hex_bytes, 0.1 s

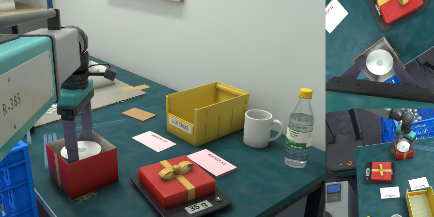R -204 439 809, 0 100 0, -12 0 -99, 99. Camera 527, 0 38 93, 100 0 0

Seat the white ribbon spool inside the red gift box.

7FF8008BD80080080041E
